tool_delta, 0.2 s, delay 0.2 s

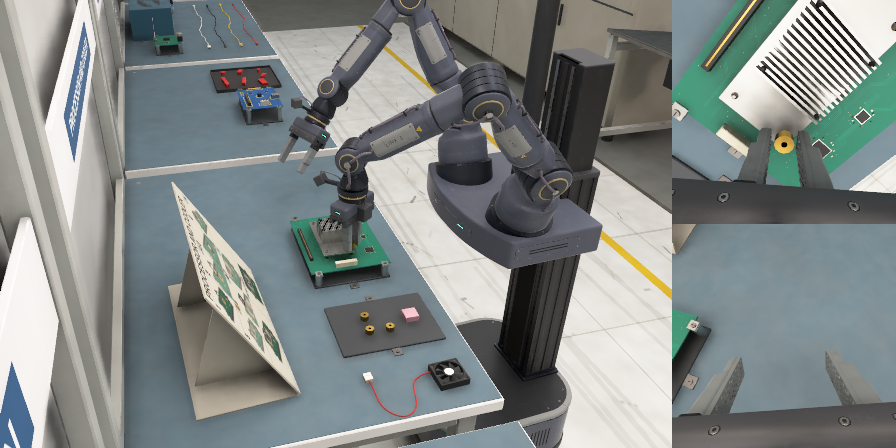R -118 792 1626, -50 77 -40, -63 0 78, 78. L 39 840 1301, 0 100 0, 60 0 80, 24. Base. Camera 908, 0 52 86, 100 0 0

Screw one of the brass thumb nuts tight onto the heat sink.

R500500500 L501500501500500398500 B500500500
